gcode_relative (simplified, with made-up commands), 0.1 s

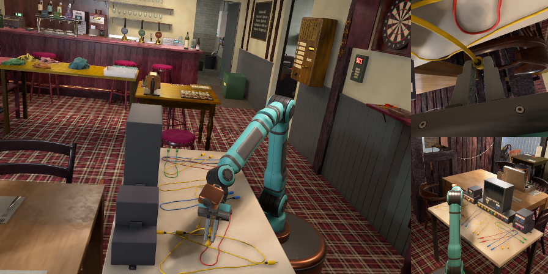R 665 598 75, 33 66 -67, -89 45 1, 12. Camera 1056 1527 767, -32 -89 -32, -95 30 12

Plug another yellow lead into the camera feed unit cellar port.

G91 G1 X6.3 Y-0.1 Z0.3 A0.0 B-0.1 C-3.9 S0.1
